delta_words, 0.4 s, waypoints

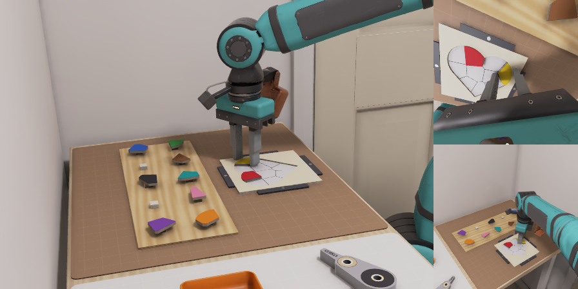R 37 440 1063, 0 100 1, -73 -1 69, 33. Camera 457, -2 36 93, 100 5 0

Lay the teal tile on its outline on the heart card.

R left 4 up 14 near 4 tipaway 0 open 10
